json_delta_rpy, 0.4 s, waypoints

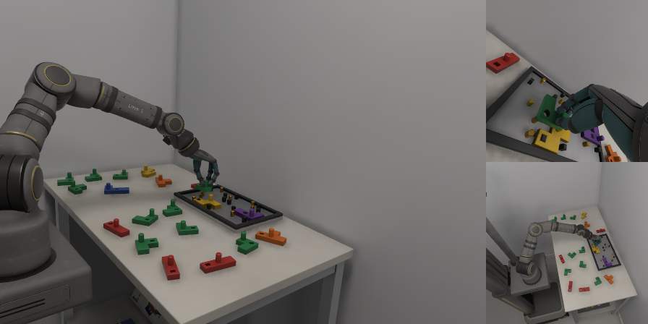R 603 129 80, 7 -1 -100, 96 -27 7, 6, tips 13 30 105, 21 47 106, 5 50 105. Base. Camera -63 -772 435, 65 72 -25, 75 -66 7

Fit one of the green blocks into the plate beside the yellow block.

{"arm": {"position": {"x": 2.5, "y": -1.3, "z": -2.6}, "rotation": {"roll": 0.4, "pitch": -0.4, "yaw": 0.8}, "grip": 0.00, "thumb": {"thumb_x": 0.8, "thumb_y": 5.8, "thumb_z": -1.8}, "index": {"index_x": -1.1, "index_y": -3.0, "index_z": -1.0}, "middle": {"middle_x": 0.5, "middle_y": -3.1, "middle_z": -1.2}}}
